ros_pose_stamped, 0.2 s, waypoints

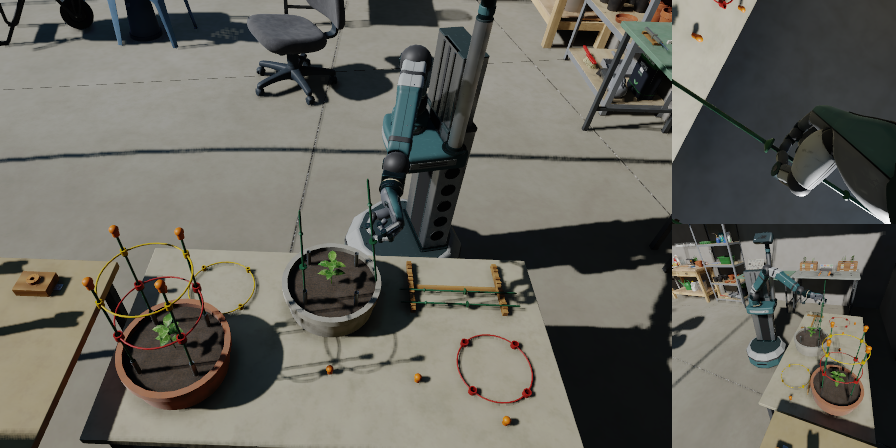R 398 690 1016, 84 45 -30, -45 89 9, 0, tips 18 38 106, 19 53 108, 6 45 63. Base. Camera 664 1487 1911, -15 -69 -71, -98 20 2
pose: {position: {x: 0.3982, y: 0.6899, z: 1.0165}, orientation: {x: -0.162, y: 0.790, z: 0.171, w: 0.566}}
gripper: {position: 0.0000}
thumb: {thumb_x: 0.0176, thumb_y: 0.0377, thumb_z: 0.1058}
index: {index_x: 0.0190, index_y: 0.0527, index_z: 0.1078}
middle: {middle_x: 0.0063, middle_y: 0.0446, middle_z: 0.0630}
base: {forward: 0.0000, left: 0.0000, turn_left: 0.000}

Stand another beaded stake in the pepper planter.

pose: {position: {x: 0.4264, y: 0.6964, z: 1.0145}, orientation: {x: -0.181, y: 0.754, z: 0.150, w: 0.613}}
gripper: {position: 0.0002}
thumb: {thumb_x: 0.0178, thumb_y: 0.0420, thumb_z: 0.1040}
index: {index_x: 0.0197, index_y: 0.0483, index_z: 0.1045}
middle: {middle_x: 0.0063, middle_y: 0.0446, middle_z: 0.0629}
